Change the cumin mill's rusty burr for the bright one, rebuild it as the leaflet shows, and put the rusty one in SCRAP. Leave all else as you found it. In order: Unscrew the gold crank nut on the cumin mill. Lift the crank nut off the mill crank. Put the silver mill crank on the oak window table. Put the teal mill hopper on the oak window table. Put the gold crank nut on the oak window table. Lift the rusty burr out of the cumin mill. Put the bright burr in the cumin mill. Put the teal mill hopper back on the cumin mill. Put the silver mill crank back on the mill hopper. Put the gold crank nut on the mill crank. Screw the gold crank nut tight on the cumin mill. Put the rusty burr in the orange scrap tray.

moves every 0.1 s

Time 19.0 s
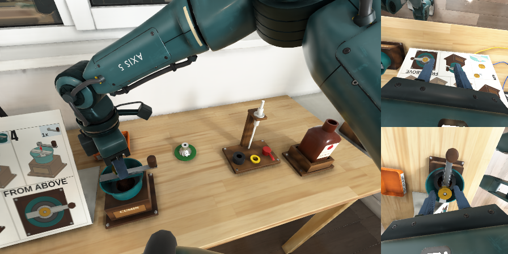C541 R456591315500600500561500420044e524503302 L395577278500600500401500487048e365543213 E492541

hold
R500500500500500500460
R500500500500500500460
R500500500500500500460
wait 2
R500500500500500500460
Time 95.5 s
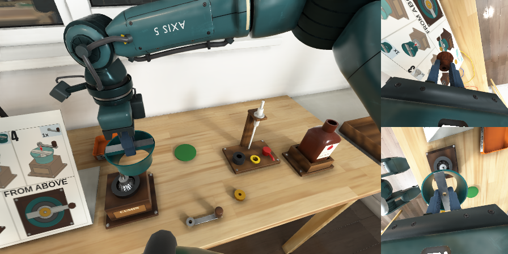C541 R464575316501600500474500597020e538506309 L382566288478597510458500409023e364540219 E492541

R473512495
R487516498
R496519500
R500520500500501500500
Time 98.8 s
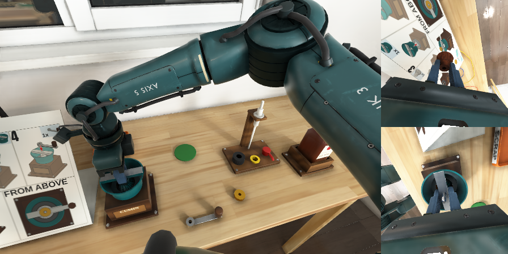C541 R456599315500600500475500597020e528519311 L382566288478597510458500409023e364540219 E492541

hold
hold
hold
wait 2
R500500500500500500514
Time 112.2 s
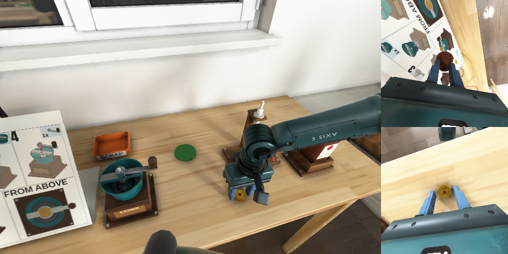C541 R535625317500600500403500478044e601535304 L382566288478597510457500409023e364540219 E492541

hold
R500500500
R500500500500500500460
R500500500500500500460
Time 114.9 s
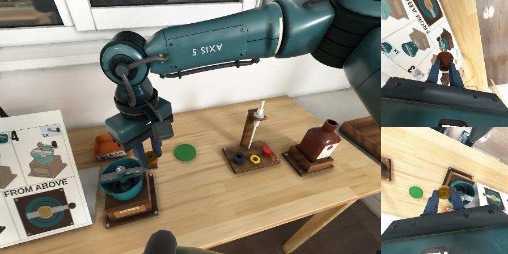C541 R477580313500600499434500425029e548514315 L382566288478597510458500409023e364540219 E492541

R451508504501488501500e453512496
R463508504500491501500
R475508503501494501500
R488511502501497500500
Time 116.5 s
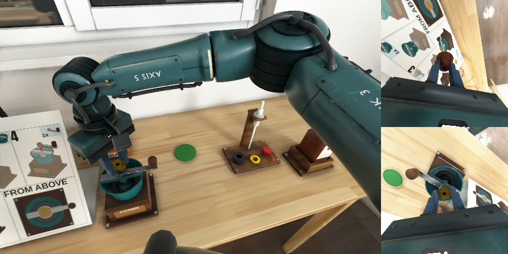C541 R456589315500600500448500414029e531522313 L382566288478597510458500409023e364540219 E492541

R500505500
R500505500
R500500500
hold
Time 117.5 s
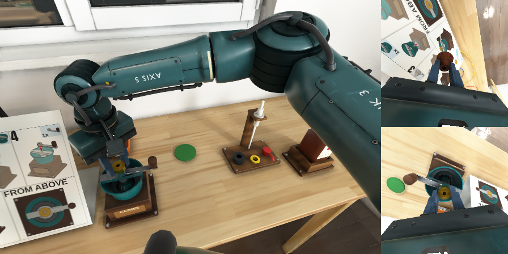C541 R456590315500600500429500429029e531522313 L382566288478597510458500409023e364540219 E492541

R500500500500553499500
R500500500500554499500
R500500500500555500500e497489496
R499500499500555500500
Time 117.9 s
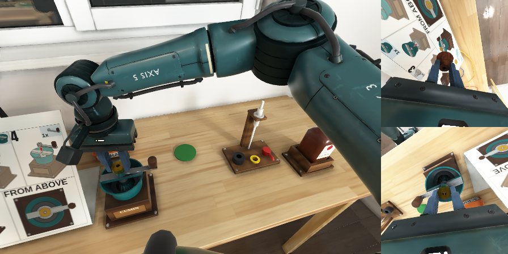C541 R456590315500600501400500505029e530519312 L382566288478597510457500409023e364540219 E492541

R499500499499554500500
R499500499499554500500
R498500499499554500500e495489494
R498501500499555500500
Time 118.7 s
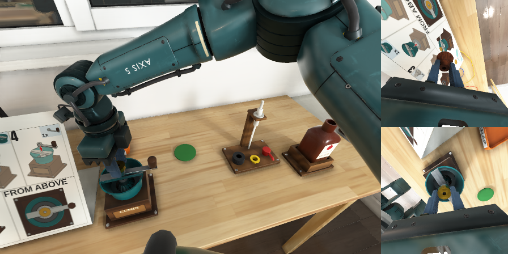C541 R456590315500600501514499599029e527508307 L382566288478597510458500409023e364540219 E492541

R497501501499554500500
R497501501500555500500
R497501502500554500500e496495495
R498501502500554500500e499501500
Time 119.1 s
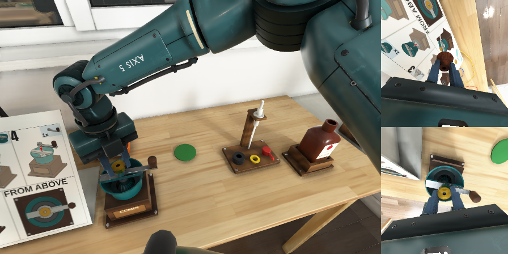C541 R456590315501600500582499557029e524504304 L382566288478597510458500409023e364540219 E492541

R498501502500555500500e499501500
R498501502500554500500e500501501
R498501503500554500500e499500500
R499501503500554500500e499500500
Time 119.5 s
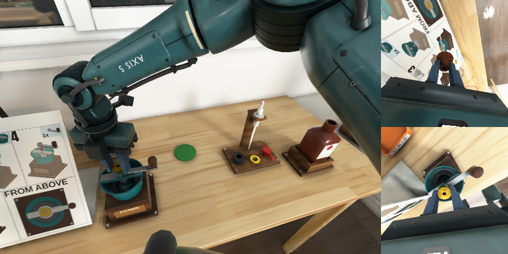C541 R456590314500600500598500478029e524505303 L382566288478597510457500409023e364540219 E492541

R499501503500555500500e500502501
R499501503500555500500
R499501502500554500500e495495494
R500502502500550500500
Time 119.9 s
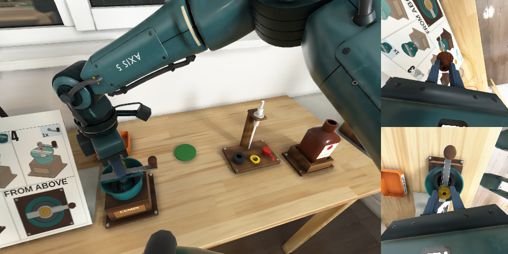C541 R456590315500600500550500413029e523503302 L382566288478597510458500409023e364540219 E492541

R500502502500531500500
R500501502500511500500
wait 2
R500500500
hold
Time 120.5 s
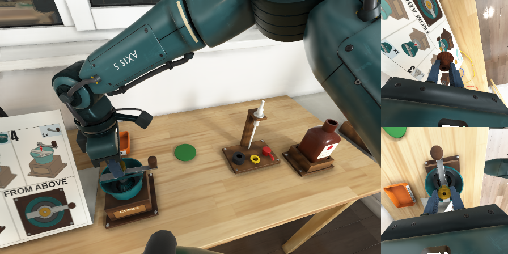C541 R456590314500600501533501405029e522501300 L382566288478597510458500409023e364540219 E492541

hold
hold
R500500501500500500510
hold
hold
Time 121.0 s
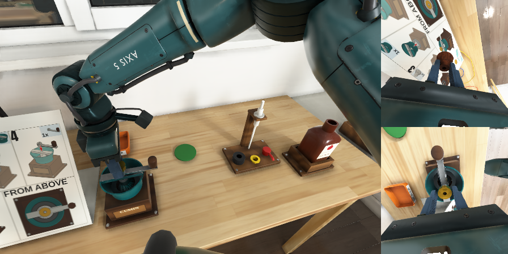C541 R456590315500600501533501405039e522501300 L382566288478597510458500409023e364540219 E492541

hold
R500501499500491500500
R500501500500469500500
R501501501500452500500
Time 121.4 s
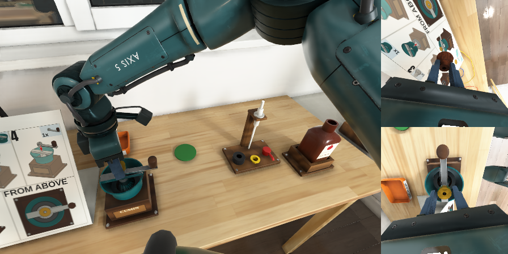C541 R456590315500600500552500415039e523503302 L382566288478597510457500409023e364540219 E492541

R500500501500447500500
R500500500500446500500
R500500500500445500500
R500500500500445500500
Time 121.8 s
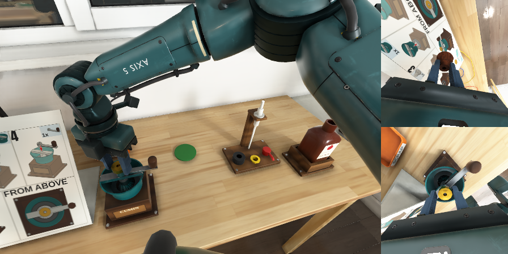C541 R456590315500600500598500481039e527509307 L382566288478597510457500409023e364540219 E492541

R500500500500446501500
R500500500500446501500
R500500500501445500500e503509505
R500500500501445500500
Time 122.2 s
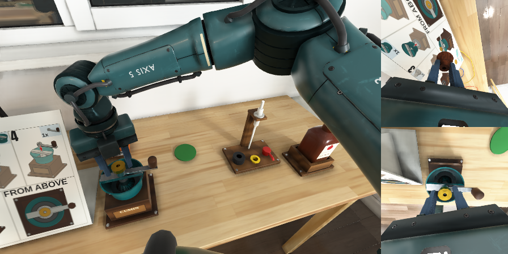C541 R456590315500600500580500560039e528514310 L382566288478597510458500409023e364540219 E492541

R500500500500446500500
R500500500500446500500
R500500500500446501500
R500500500500445500500e502508503
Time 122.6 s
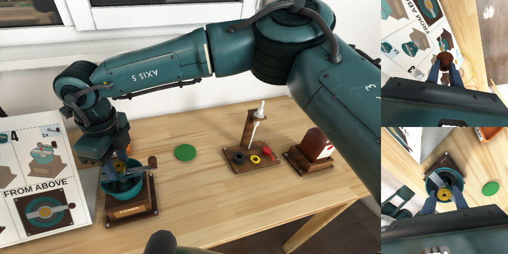C541 R456590315500600501520499598039e530519312 L382566288478597510458500409023e364540219 E492541

R500500500500445500500
R500500500500445500500
R500500500500445500500
R500500500500446500500
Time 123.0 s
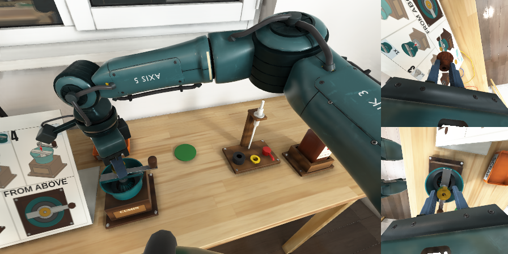C541 R456590315500600500432500573039e531523313 L382566288478597510458500409023e364540219 E492541

R500500500500446501500e501505502
R500500500500445501500
R500500500500446500500
R500500500500446500500
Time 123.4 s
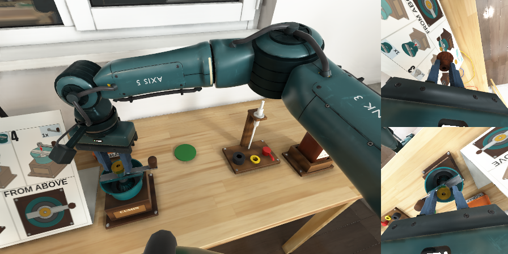C541 R456590315500600500400500499039e531526314 L382566288478597510457500409023e364540219 E492541

R500500500500446500500
R501500500501445500500
R500500500501445500500
R500500500500454500500e500501500
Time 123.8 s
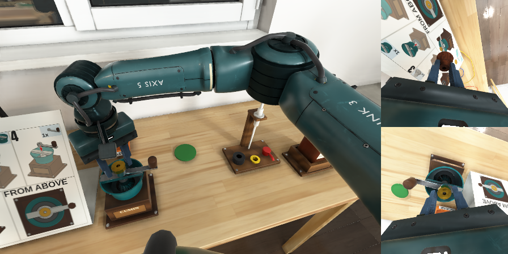C541 R456590315500600500426500432039e531529315 L382566288478597510457500409023e364540219 E492541

R500500500500476500500
hold
hold
R500500500500500500461
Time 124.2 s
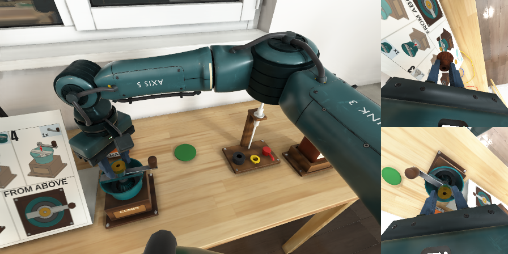C541 R456590315500600500451500413039e531528315 L382566288478597510458500409023e364540219 E492541

hold
hold
hold
R500500500500502500500
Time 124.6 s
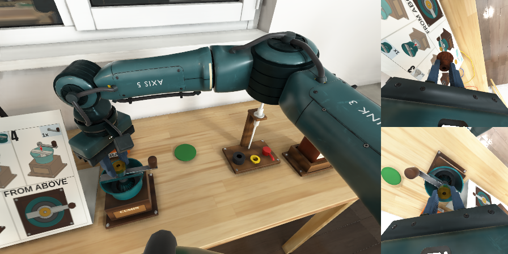C541 R456590315500600500452500413029e531528315 L382566288478597510458500409023e364540219 E492541

R500500500500519500500
R500500500500541500500
R500500500500551500500
R500500500499554500500
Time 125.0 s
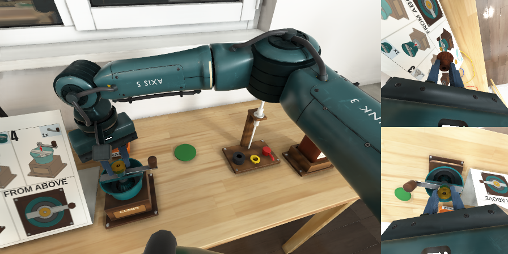C541 R456590315500600501415500448029e531527315 L382566288478597510458500409023e364540219 E492541

R500500499499555500500
R499500499499554500500
R499500499499554500500
R499500499499555500500
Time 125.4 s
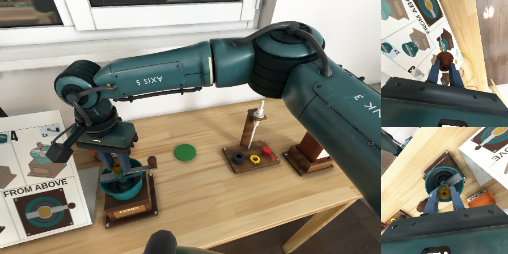C541 R456590315500600501404500528029e531525314 L382566288478597510458500409023e364540219 E492541

R498500499499554500500
R498500499499554500500e498491497
R498500499499554500500
R497500500499554500500
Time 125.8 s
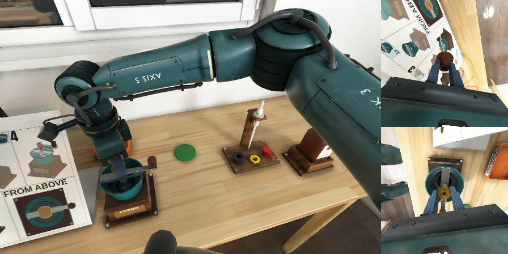C541 R456590315500600501447500585029e531521313 L382566288478597510458500409023e364540219 E492541

R497500500499555500500
R497500500500555500500
R497500501500555500500
R497500501500554501500e496489495
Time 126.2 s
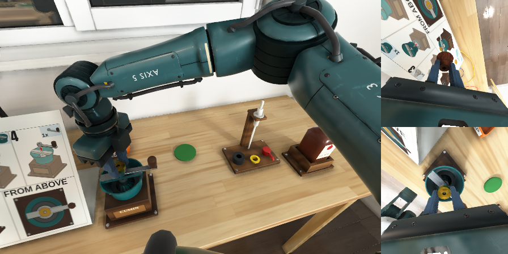C541 R457590315501600500537499593029e530518312 L382566288478597510458500409023e364540219 E492541

R497500502500554501500
R497500502500555500500
R497501502500555500500
R498501502500554500500
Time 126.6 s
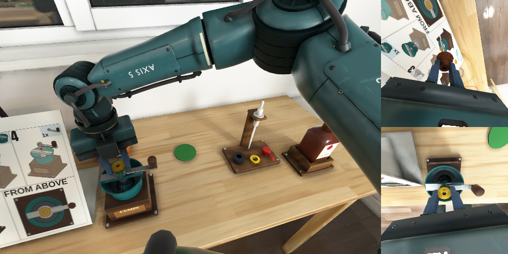C541 R456590314501600500594499535029e528513309 L382566288478597510458500409023e364540219 E492541

R498501503500554500500
R498501503500555500500
R499501503500555500500
R499501503500554500500e492486489
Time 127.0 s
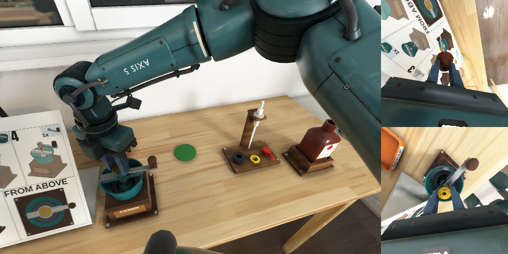C541 R456590314500600500593500464029e526508306 L382566288478597510458500409023e364540219 E492541

R500501503500554500500
R500501503500553499500
R500501502500536499500
R500501502500514500500
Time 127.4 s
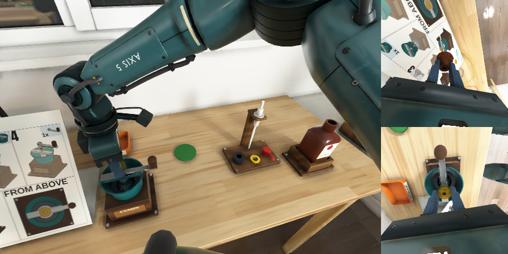C541 R456590315500600500537500407029e523502301 L382566288478597510458500409023e364540219 E492541

hold
hold
R500500500500500500500
hold
hold
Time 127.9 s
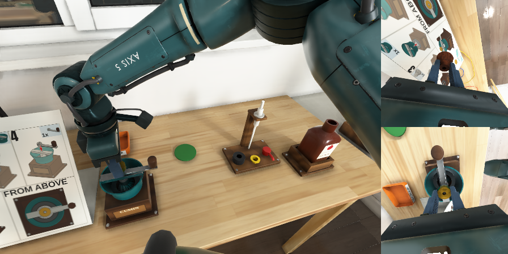C541 R456590314500600500534500406029e523502301 L382566288478597510458500409023e364540219 E492541

hold
R500500500500499500510
hold
R500500500500500500500
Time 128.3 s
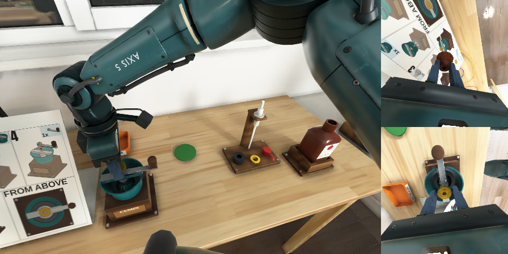C541 R456590314500600500535500406039e523502301 L382566288478597510458500409023e364540219 E492541

hold
R500500500500495500500
R500500501500474500500
R501501501500454500500
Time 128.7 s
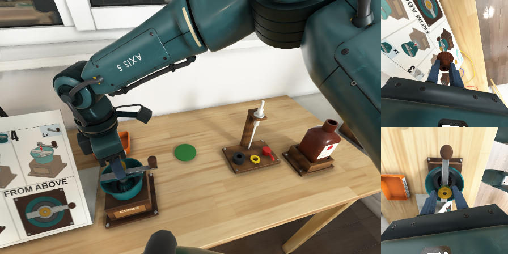C541 R456590315500600500559500419039e524503302 L382566288478597510457500409023e364540219 E492541

R501501501500447500500
R500500501500446500500
R500500500501445500500
R500500500501446501500
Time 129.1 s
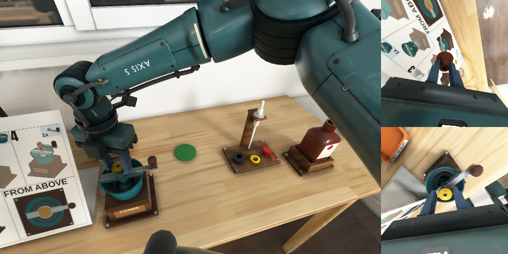C541 R456591315500600500599500489039e527509307 L382566288478597510458500409023e364540219 E492541

R500500500500446500500
R500500500500446500500
R500500500500445500500
R500500500500445500500e503508504
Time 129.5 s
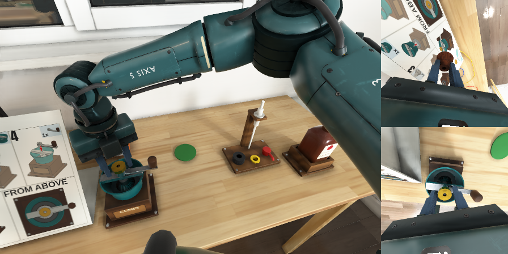C541 R456590315500600500581500558039e529515310 L382566288478597510458500409023e364540219 E492541

R500500500500446501500
R500500500500446501500
R500500500500446500500
R500500500501445500500
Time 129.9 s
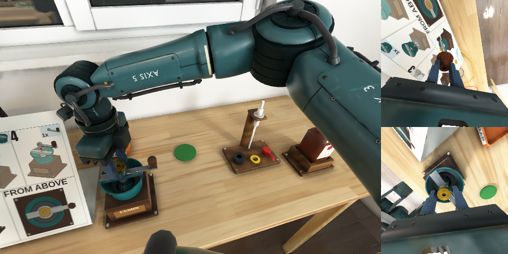C541 R456590315500600500501500600039e530519312 L382566288478597510458500409023e364540219 E492541

R500500500500445501500
R500500500500445500500
R500500500500446500500e500505501
R500500499500446500500
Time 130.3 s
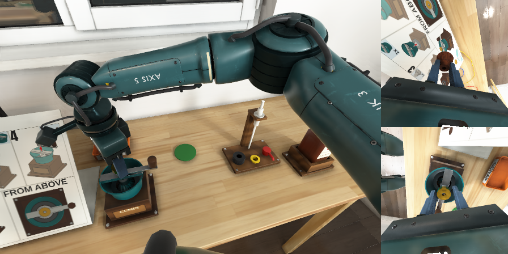C541 R456590315500600500426500568039e531523313 L382566288478597510458500409023e364540219 E492541

R500500500500446500500
R500500500500446500500
R500500500500446501500
R500501500500445501500
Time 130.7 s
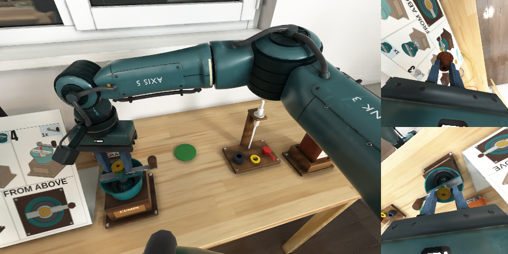C541 R456590315500600500400500491039e531526314 L382566288478597510458500409023e364540219 E492541

R500500500501446500500e501504501
R500500500500446500500
R500500500500445500500
R500500500500451500500
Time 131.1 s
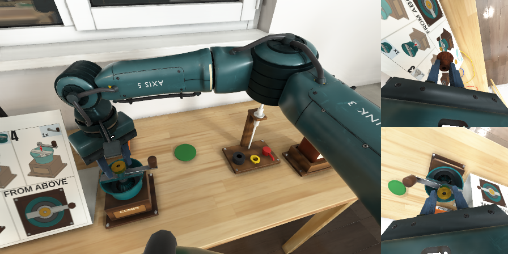C541 R456590315500600500439500420039e532529315 L382566288478597510457500409023e364540219 E492541

R500500500500471500500
hold
hold
R500500500500500500461
